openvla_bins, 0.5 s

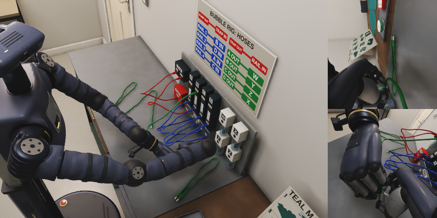R 83 234 1303, -14 75 65, -42 -64 64, 0, tips 19 36 106, 19 55 108, 6 45 63, -10 43 56, -22 42 51. L 63 231 1287, 71 22 67, -41 -65 64, 12, tips 15 -28 124, 15 -66 125, 6 -44 74, -10 -41 66, -21 -39 59. Base. Camera 1157, 0 -71 -71

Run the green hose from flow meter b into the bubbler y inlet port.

128 128 128 128 128 128 0 128 128 128 128 128 128 128 128 128 128 128 128 128 128 128 129 129 128 128 128 128 12 128 124 128 128 133 128 128 128 128 128 128 128 128 128 128 128 128 128
